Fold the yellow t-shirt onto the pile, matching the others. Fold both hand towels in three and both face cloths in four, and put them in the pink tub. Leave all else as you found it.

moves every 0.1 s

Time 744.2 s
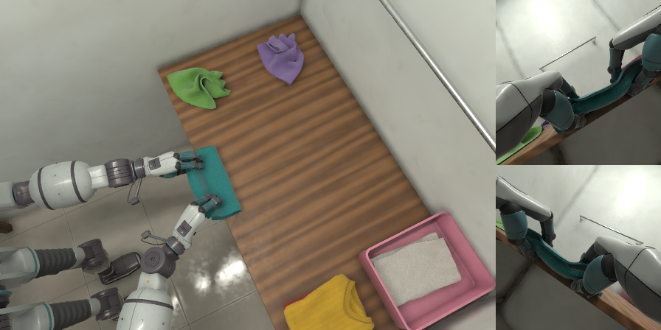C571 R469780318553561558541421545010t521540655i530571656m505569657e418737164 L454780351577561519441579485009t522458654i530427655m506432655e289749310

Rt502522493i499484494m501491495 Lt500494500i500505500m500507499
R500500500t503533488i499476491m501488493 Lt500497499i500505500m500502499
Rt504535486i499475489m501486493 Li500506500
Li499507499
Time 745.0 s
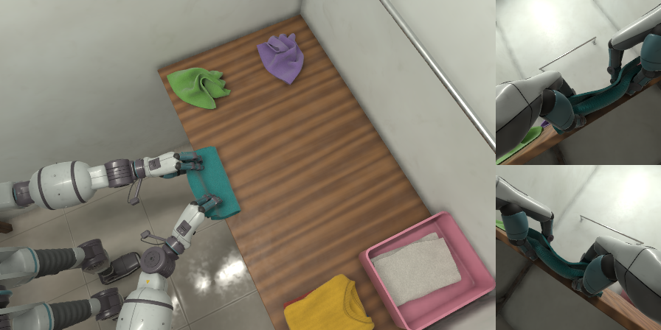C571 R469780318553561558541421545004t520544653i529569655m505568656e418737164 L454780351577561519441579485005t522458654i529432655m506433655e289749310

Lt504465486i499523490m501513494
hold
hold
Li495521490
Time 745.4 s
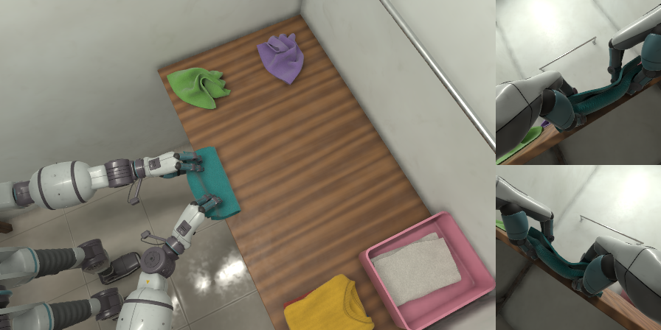C571 R469780318553561558541421545004t520544653i529569655m505568656e418737164 L454780351577561519441579485003t524457654i535434655m506434655e289749309

hold
Re492504501 Lm501512494
Re477510501
Re466514502
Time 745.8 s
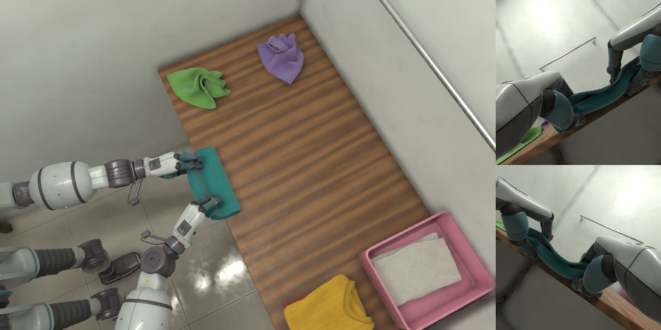C571 R469780318553562558541421545004t520544653i529569655m505568656e414739164 L454780350577561519441579485002t521457653i525433655m506435655e289749309

Re462515504
R501501500e461515506
Re460514508
Re460513510
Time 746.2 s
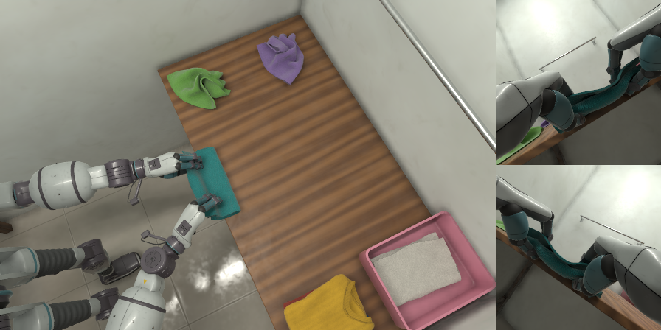C571 R469780318553562558541421546004t520544653i529569655m505568656e398745166 L454780350577561519441579485002t521457653i525433655m507435655e289749310

Re460512512
R500501499e460511514
Re461509516
Re473506512
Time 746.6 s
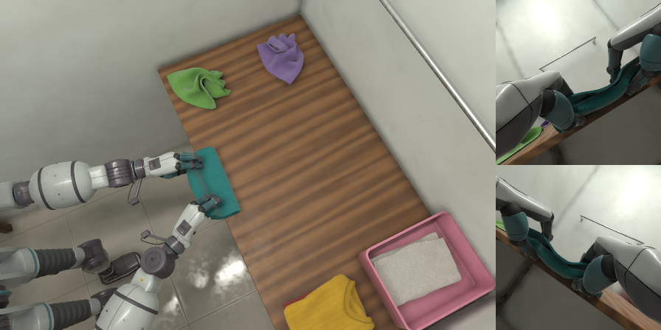C571 R469780318553562558541421546004t520544653i529569655m505568656e382750172 L454780351577561519441579485002t521457653i525433655m507435655e289749310

R501501499500501500500
hold
hold
hold
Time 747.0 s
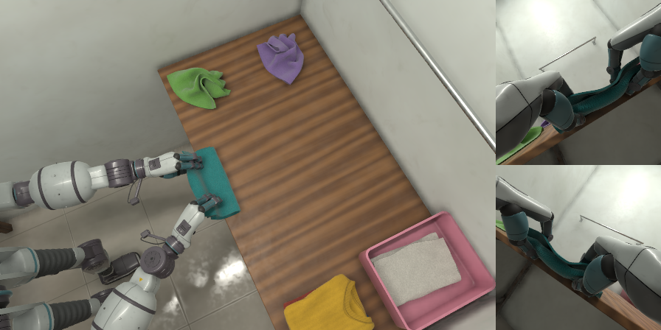C571 R469780318554562558542421545004t520544653i529569655m505568656e379750174 L454780351577561519441579485002t521457653i525433655m507435655e289749310

hold
R503490500500501501500 L502490502500500501500
R506479501499502501500 L505479503499501502500
R508475501498502501500 L510475504499502503500
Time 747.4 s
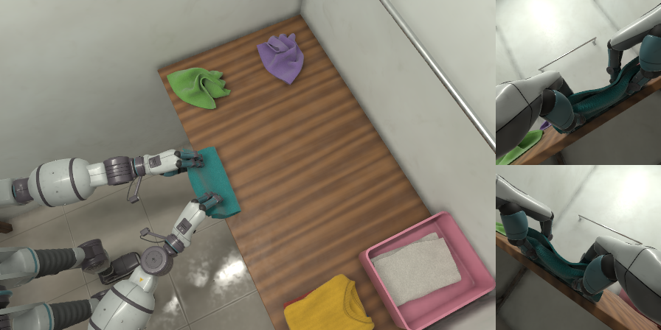C571 R470774318554562557543422545004t520544653i529569655m505568656e375751176 L456775351576562518439578485002t522457653i525433655m507435655e288749312

R511479502498502502500 L514479505500502504500
R519482501498503502500 L521482504500502505500
R524484500497503502500 L526483504500503506500
R525484499497503503500 L528483504500503506500
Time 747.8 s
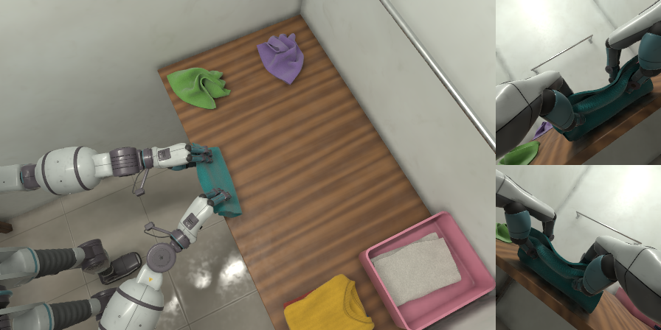C571 R478767319554566552547425546004t520544653i529569655m505567655e389749173 L465767352572568516433573488002t522457653i525433655m507435655e294749325

R524484498497503503500 L528483503500503506500
R524484496497503504500 L529483500500504506500
R525483493496504504500 L530483498500505506500
R526483490496505505500 L532483495501505507500e535491546
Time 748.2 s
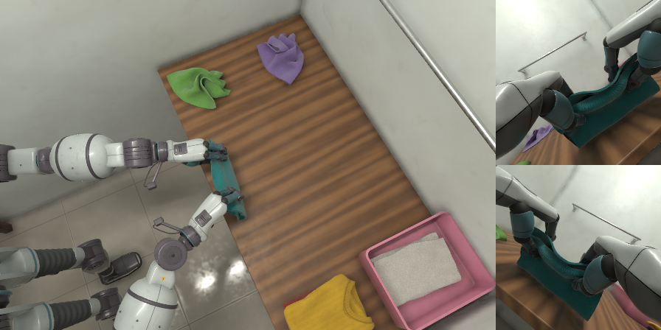C571 R486761318553570548552429547004t520544653i529569655m505567655e405745171 L475761351567573512428569491002t522457653i525433655m507435655e306748340

R527484488496506506500 L533484493501505508500e539489545
R527484487497506507500 L534483492501506508500e544486544
R526483485497507507500 L535483490502507508500e546484541
R525483485497508507500 L535483490502508508500e548482539
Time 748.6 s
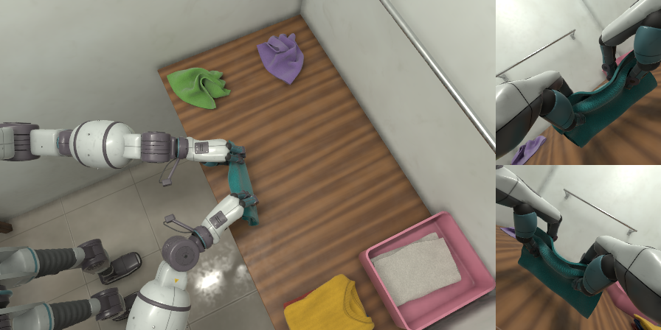C571 R497755312550577540563436544004t520544653i529569655m505567655e417740169 L490755347560580509420560498002t522457654i525433654m507436655e324744357

R524484486497508507500 L534484491502508508500e547480535
R521485489498508506500 L532486494502508506500e544478533
R519486491499509504500 L530486496503508504500e540476530
R517488493499509504500 L528488497502509504500e537476528
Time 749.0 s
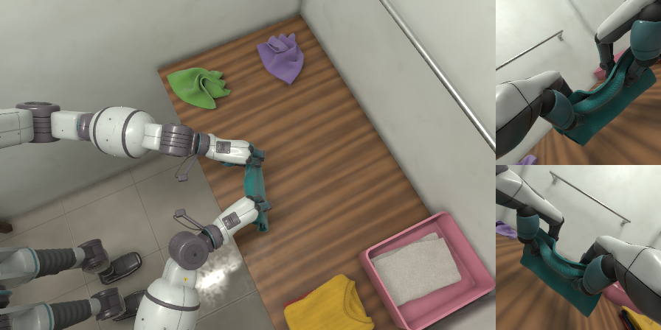C571 R506749307548582532573443537004t520544653i529569655m505567655e423737171 L504749343553585505416553511002t523457654i525433654m507436655e342736369

R516486494499509503500 L527486498502509503500e536474526
R515487495499510503500 L527487498502509503500
R515487495499510503500 L527488498503509502500
R514488495499510503500 L527488498503509502500
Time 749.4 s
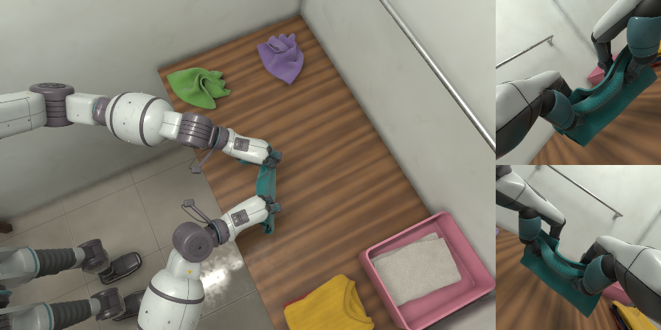C571 R512744306547584526579446528004t520544653i529569655m505567655e425738178 L514744341551586501416549522002t523457654i525433654m507436655e357725378

R514488495500510503500e506502518 L526489498502509502500
R513488496500511502500e505503519 L525488498502509502500
R512489497500511502500 L525489499503509501500
R510490498500510502500 L524489499503509501500
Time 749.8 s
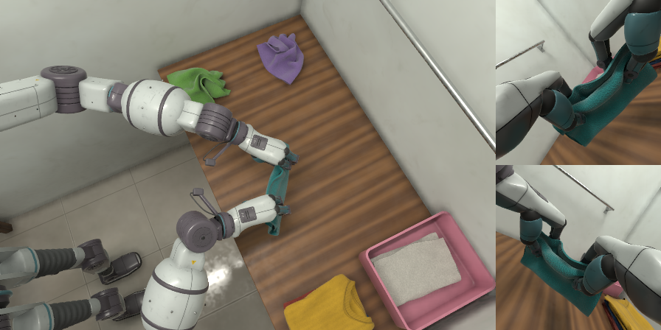C571 R518740304548586519585450515004t520544653i529569655m505567655e427740185 L526740338549587498419546536002t524457654i525433654m507436655e370714384

R510489498500510502500 L523490499502510501500
R509490498500511502500 L522490499502510501500
R508491499500511502500 L521491499502509500500
R507491499500510502500 L520492499502509500500
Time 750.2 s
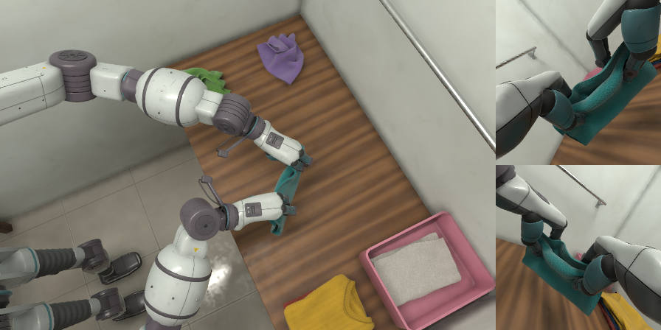C571 R521736304547587513588452502004t520544653i529569655m505567655e428741195 L535736336547588493424544547002t524457654i525433655m507436655e381703388

R507491500500510502500 L519492499502509500500
R506492500500510502500e504499523 L518492500502509500500
R504494501500510502500e504499522 L517494500502509500500
R504493501500510501500 L516494500502509499500
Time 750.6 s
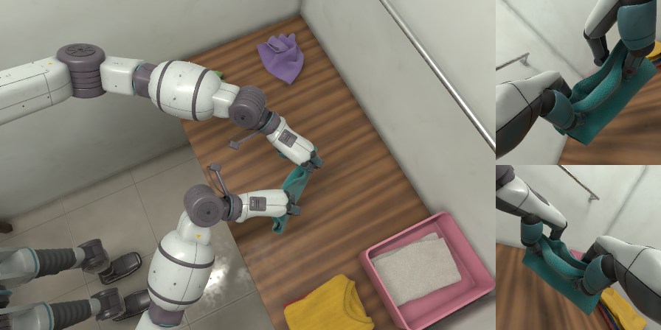C571 R524733304547588508588454489004t519544653i529569655m505567655e429741204 L541733335546588489431543558002t525457653i525433655m507436655e390696387

R503494502500510501500 L515494500502508499500
R502495502500510501500e505497521 L514494501501508499500
R500494504500510501500e509494518 L514493500501509499500
R500495504500510501500e511493517 L513496500501509499500
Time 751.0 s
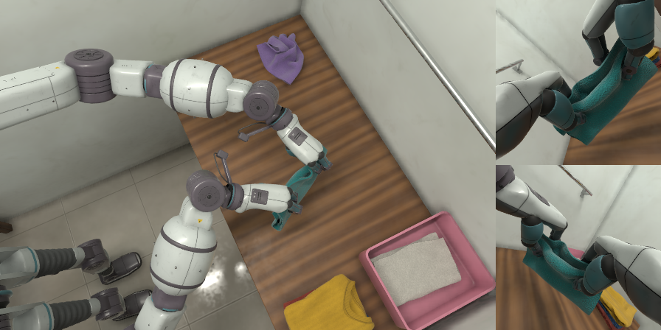C571 R525731305546589503587455479004t519544653i529569655m505567655e431740213 L546731334545588485438543566001t525456653i525433655m507436655e397694382

R500496504500510501500e510493516 L512496500501508499500e516494489
Re507495510 L508498501501505499500
R498498500
R498499498500501501500
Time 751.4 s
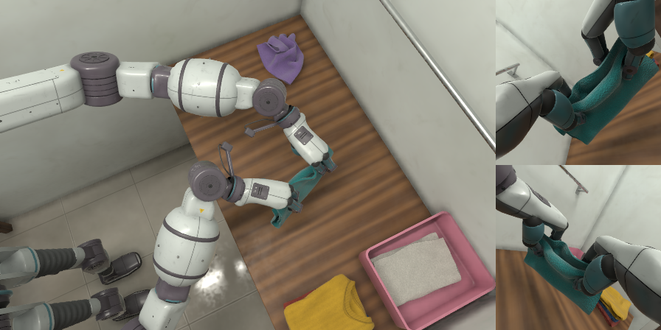C571 R525730307546589499585456471004t519544653i529569655m505567655e434738217 L549730333545588482444543571001t525456653i525433655m507436655e402693379

L501499503
hold
hold
hold
